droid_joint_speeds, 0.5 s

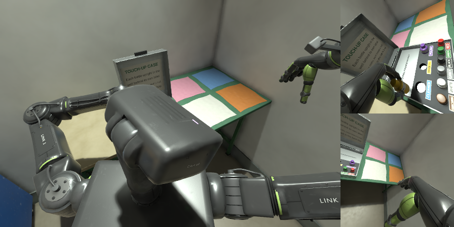R joints 24 117 20 92 116 -94 10, 315 -451 1197, 0 0 -100, 100 0 0, 96, tips 15 -12 123, 21 106 124, 4 106 125, -13 107 122, -28 104 102. L joints 99 40 -81 121 69 -83 66, 447 81 946, 1 0 -100, -96 27 -1, 25, tips 15 -25 124, 24 -65 126, 6 -64 125, -10 -42 56, -22 -42 51. Torso joints 293. Base. Camera -129 -58 1497, 73 1 -68, 1 -100 -1

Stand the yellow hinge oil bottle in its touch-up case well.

[0.00, 0.00, 0.00, 0.00, 0.00, 0.00, 0.00, 0.00, 0.000, 0.000, 0.000, 0.000, 0.000, 0.000, 0.000, 0.000, 0.000, 0.000, 0.000, 0.000, 0.000, 0.000, 0.000, 0.02, -0.57, -0.08, -0.46, -0.10, 0.02, 0.10, 0.90, 0.000, 0.000, 0.000, 0.000, 0.000, 0.000, 0.000, 0.000, 0.000, -0.001, -0.002, 0.000, 0.000, 0.000, 0.000, 0.000, 0.000, 0.000, 0.000]
